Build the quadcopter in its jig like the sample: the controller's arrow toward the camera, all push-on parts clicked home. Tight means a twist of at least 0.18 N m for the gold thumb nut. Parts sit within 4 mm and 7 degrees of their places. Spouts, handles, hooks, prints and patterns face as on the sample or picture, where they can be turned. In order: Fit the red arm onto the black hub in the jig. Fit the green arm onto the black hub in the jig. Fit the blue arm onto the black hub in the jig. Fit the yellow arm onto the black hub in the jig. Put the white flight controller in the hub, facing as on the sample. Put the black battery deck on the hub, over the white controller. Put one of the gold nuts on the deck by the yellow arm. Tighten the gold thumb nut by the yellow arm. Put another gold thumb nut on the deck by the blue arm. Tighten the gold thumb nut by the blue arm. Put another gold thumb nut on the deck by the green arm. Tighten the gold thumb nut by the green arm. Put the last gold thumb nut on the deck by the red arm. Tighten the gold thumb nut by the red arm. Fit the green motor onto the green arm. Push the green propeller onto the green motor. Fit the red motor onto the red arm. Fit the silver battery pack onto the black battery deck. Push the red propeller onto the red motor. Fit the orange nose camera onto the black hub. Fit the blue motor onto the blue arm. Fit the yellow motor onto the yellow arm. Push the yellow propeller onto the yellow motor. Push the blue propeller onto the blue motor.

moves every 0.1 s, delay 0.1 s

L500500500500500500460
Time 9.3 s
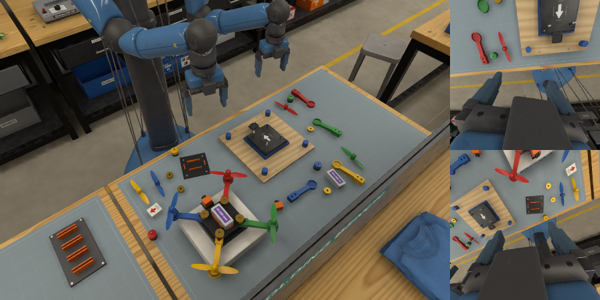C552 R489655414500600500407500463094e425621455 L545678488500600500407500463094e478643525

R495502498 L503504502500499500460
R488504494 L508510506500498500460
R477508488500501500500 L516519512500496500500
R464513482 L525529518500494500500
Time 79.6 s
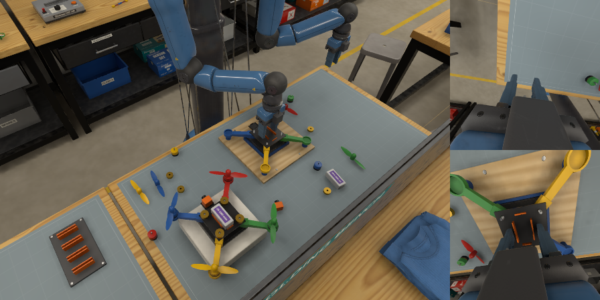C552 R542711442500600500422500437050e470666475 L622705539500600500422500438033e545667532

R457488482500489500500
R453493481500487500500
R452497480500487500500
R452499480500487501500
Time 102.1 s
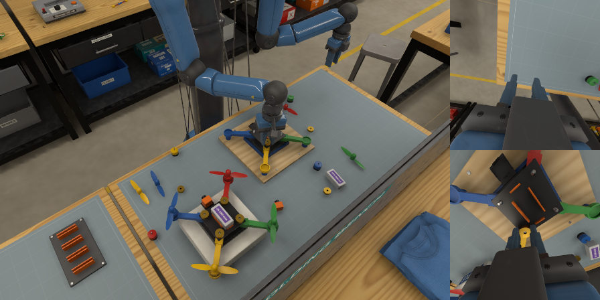C552 R542712429500600500600500506023e474665470 L622705539500600500422500438033e545667532

R500500500500552500500
R500500500500553500500
R500500500500552500500
R500500500500552500500
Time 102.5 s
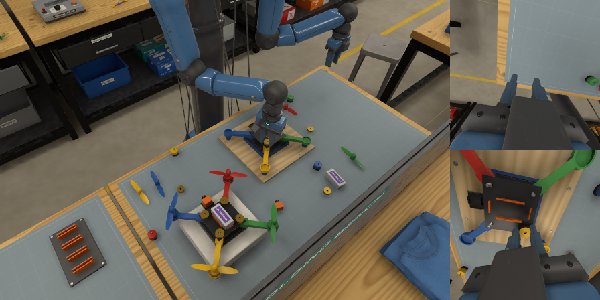C552 R542712429500600500574500433023e474665470 L622705539500600500422500438033e545667532

R500500500500553500500
R500500500500552500500
R500500500500552500500
R500500500500553500500
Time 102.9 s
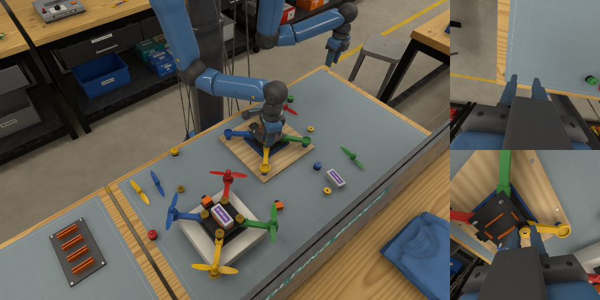C552 R542712429500600500504500400023e474665470 L622705539500600500422500438033e545667532

R500500500500553500500
R500500500500552500500
R500500500500552500500
R500500500500553500500
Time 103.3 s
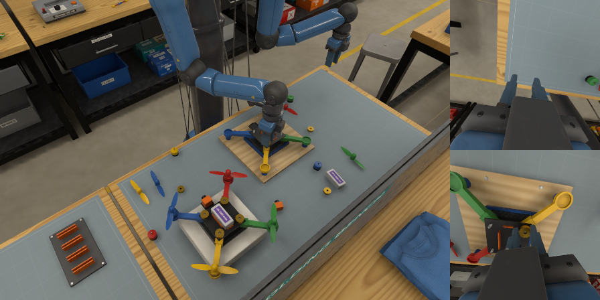C552 R542712429500600500430500428023e474665470 L622705539500600500422500438033e545667532

R500500500500552500500
R500500500500552500500
R500500500500553500500
R500500500500553500500
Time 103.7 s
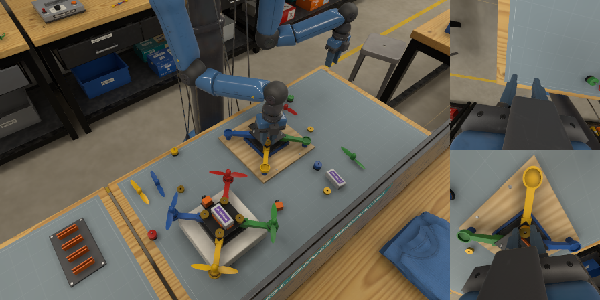C552 R542712429500600500400500501023e474665470 L622705539500600500422500438033e545667532

R500500500500552500500
R500500500500552500500
R500500500500553500500
R500500500500553500500
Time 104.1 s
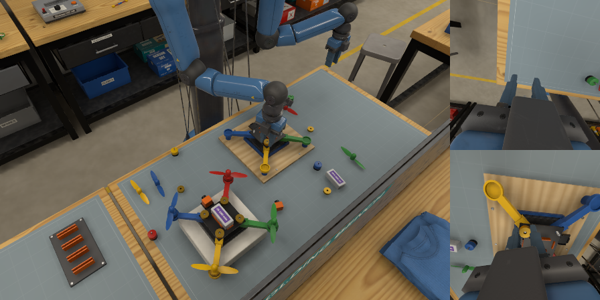C552 R542712429500600500431500573023e474665470 L622705539500600500422500438033e545667532

R500500500500552500500
R500500500500552500500
R500500500500552500500
R500500500500540500500
